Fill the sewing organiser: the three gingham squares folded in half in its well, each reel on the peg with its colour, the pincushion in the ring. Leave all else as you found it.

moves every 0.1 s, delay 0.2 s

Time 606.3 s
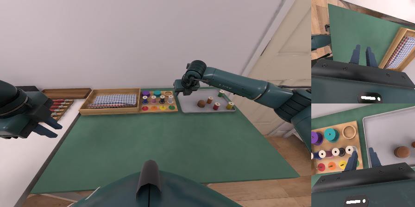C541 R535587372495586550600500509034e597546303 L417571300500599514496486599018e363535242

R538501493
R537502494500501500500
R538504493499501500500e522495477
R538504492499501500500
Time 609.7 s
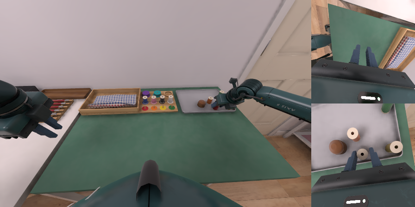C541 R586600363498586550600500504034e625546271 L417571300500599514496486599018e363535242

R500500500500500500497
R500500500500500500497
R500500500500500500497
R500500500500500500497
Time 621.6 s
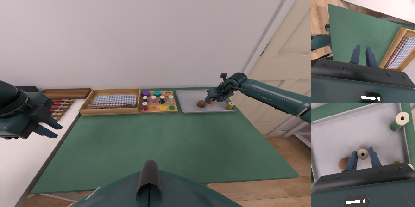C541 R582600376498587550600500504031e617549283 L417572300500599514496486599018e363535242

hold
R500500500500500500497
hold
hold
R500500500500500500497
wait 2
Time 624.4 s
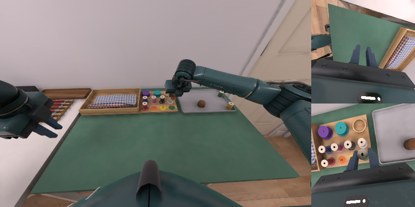C541 R520584366496587550600500508027e591545307 L417572300499599514496486599018e363535242

R459501493
R464504494
R470508495500499500500
R483513497
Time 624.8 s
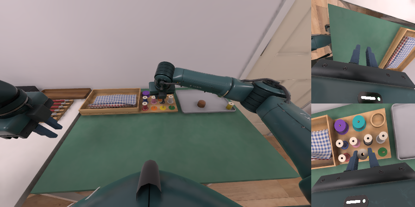C541 R501585363495586550600500509027e576545313 L417572300499599514496485599018e363535242

R495514499
R500509499
R501503500
hold
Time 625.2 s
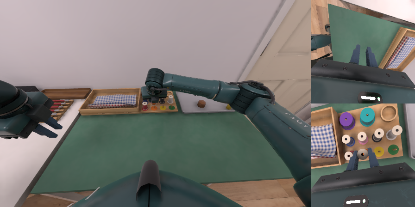C541 R495590362495587550600500510027e569548314 L417572300500599514496486599018e363535242

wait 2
R500501500
R500503500
R501504500
R501504500
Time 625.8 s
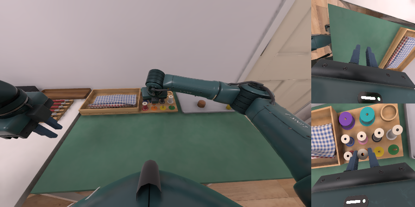C541 R495590362495586550600500510027e570548314 L417572300500599514496486599018e363535242

R500504500
R500505500
R500505500
R500505500
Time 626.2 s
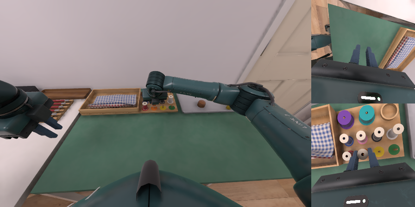C541 R496592362495586550600500510027e570549314 L417572300500599514496486599018e363535242

R500505500
R500505500
R500505500
R500505500
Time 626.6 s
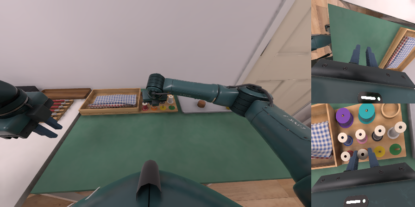C541 R496595362495586550600500510027e570550313 L417572300500599514496486599018e363535242

R500504500
R500504500
R500503500
hold
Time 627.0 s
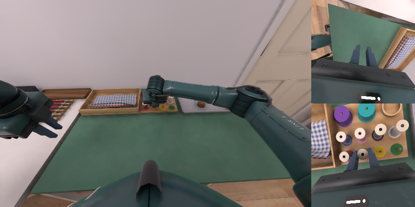C541 R496597362495586550600500510027e570551313 L417572300500599514496486599018e363535242

hold
R500500500500500500506
hold
hold
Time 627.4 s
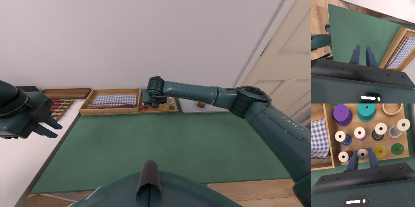C541 R496598362495586550600500510027e570552313 L417572300500599514496486599018e363535242

hold
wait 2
R500494500e501493501
R500486500
R502479500
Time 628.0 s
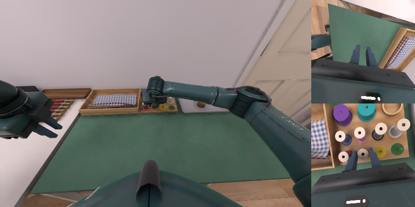C541 R496597362495587550600500510033e570552313 L417572300500599514496486599018e363535242

R506476500
R518483500
R531491501500501500500
R537498502
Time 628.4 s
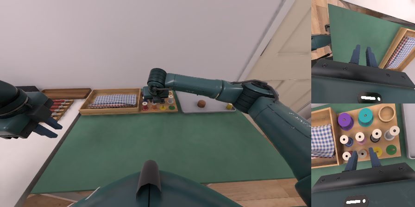C541 R498588362495586550599500510033e571547314 L417572300500599514496486599018e363535242

R537500501499501500500
R536500501
R537500501500501500500
R538500501
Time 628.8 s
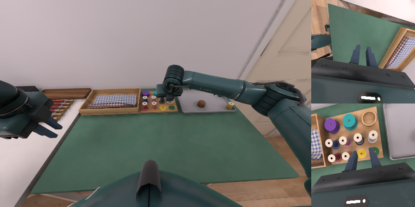C541 R514587362496587550600500508033e584546310 L417572300500599514496486599018e363535242

R538500501
R537500501499501500500
R537500501
R537500501500501500500
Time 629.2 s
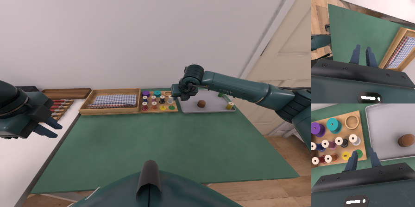C541 R531587363496586550600500507033e598546302 L417572300500599514496485599018e363535242

R537500501
R537501501e522495479
R537502501
R537502501500501500500
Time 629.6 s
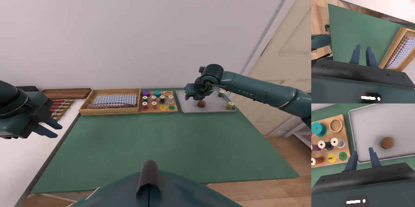C541 R547587363497586550600500506033e608546294 L417572300500599515496485599018e363535242

R536502500
R538502501
R538503501
R537503500
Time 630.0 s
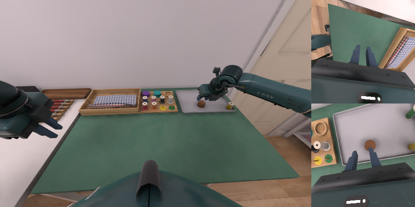C541 R564588363497586550600500506033e617545284 L417572300500599515496485599018e363535242

R537502500
R537502500
R538503501499501500500
R537502501
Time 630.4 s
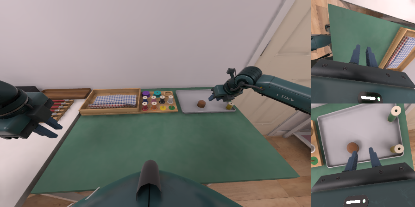C541 R581589364497586550600500506033e623544275 L417572300500599514496485599018e363535242

R536502500
R533502500
R530502500
R523501501
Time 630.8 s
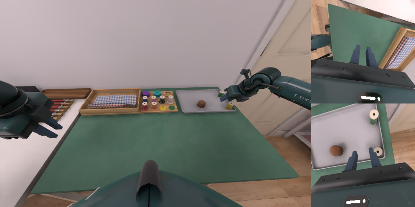C541 R597590364498587550600500505033e626543268 L417572300500599515496485599018e363535242

R517501500
R509501500
hold
hold
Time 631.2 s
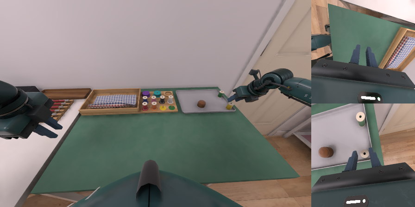C541 R606590364498587550600500505033e627543265 L417572300500599515496485599018e363535242

hold
R499503500500500500506
R499507500
R500511500
R500513500
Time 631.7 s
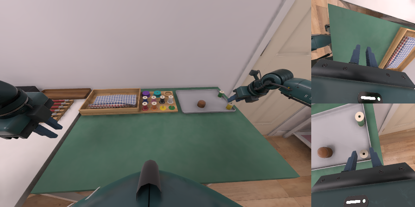C541 R606591364498587550600500505039e627543265 L417572300500599515496485599018e363535242

R499514500
R499514500
R500511500
R500508500
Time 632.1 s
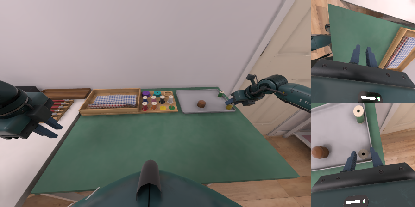C541 R606597364498587550600500505039e627544265 L417572300500599514496485599018e363535242

hold
R500501500
hold
hold
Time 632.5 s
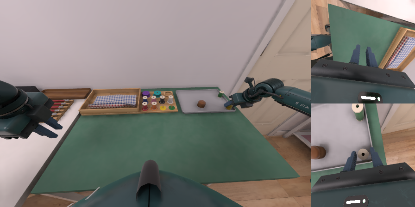C541 R606600364498587550600500505039e627545265 L417572300500599514496485599018e363535242

R500500500500500500497
hold
R500500500500500500497
hold
R500500500500500500497
hold
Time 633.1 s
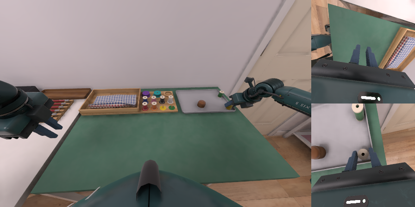C541 R606600364498587550600500505033e627545265 L417572300500599514496486599018e363535242

R500500500500500500497
hold
R500500500500500500497
hold
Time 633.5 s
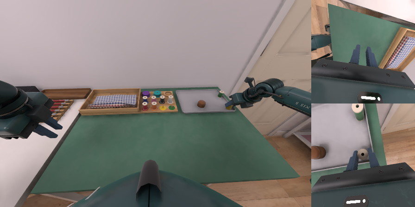C541 R606600364498587550600500505028e627545265 L417572300500599514496486599018e363535242

hold
hold
R500500500500500500497
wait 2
R500493500
R500484500
R500475500e501492500
R497471500e501491499
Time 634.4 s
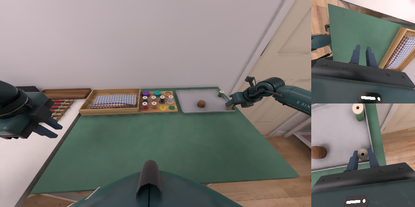C541 R606598364498587550600500505027e627544265 L417572300500599514496486599018e363535242

R488472500
R477478499
R467488500
R460496500
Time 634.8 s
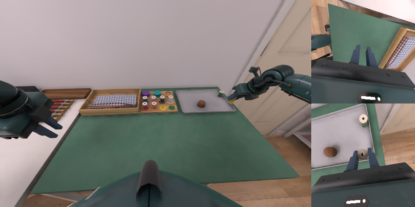C541 R602586364498587550600500505027e627541265 L417572300500599515496485599018e363535242

R458500499500499500500
R458501499
R457501499
R459500499500499500500e489501520
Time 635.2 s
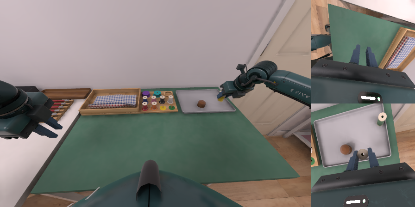C541 R585584363497587550600500506027e625542271 L417572300499599514496486599018e363535242

R458500500e487499522
R458500500
R458500499500499500500
R458500499
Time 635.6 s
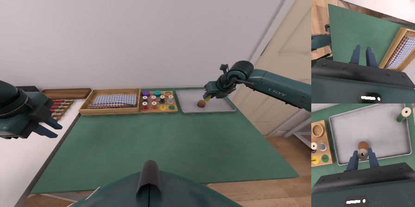C541 R566584363497587550600500506027e620543281 L417572300499599514496486599018e363535242

R459500499
R458501499500499500500
R458501499
R459500500
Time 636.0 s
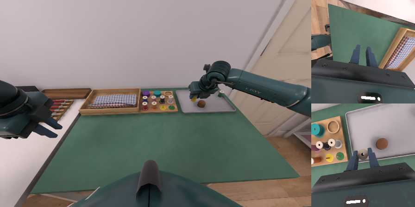C541 R547584363496587550600500507027e611544291 L417572300499599514496486599018e363535242

R458500500501499500500e472498522
R457500499
R458500499
R460501499500499500500
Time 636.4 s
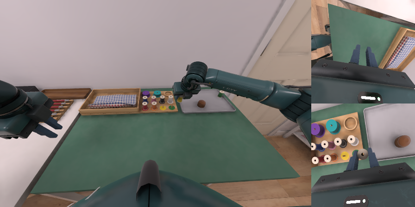C541 R529585363496586550600500509027e599544302 L417572300499599515496485599018e363535242

R463503499
R469506499
R482511500
R494514500
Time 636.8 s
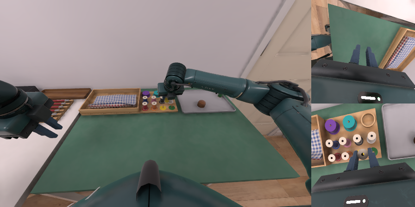C541 R511586362495587550600500509027e585545309 L417572300499599514496486599018e363535242

R499510500
hold
hold
hold
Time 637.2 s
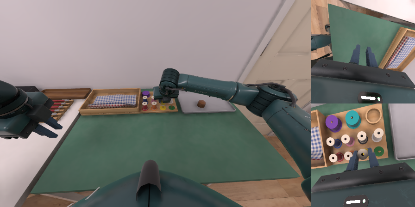C541 R508590362495587550600500509027e581547311 L417572300500599514496486599018e363535242

R501500500
R501501500
R501502500
R501504500
R500504500
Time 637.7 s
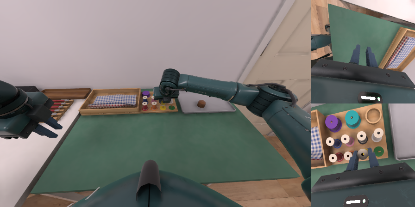C541 R509590362495587550600500509027e581548311 L417572300500599514496486599018e363535242

R500505500
R500505500
R500505501
R500504501
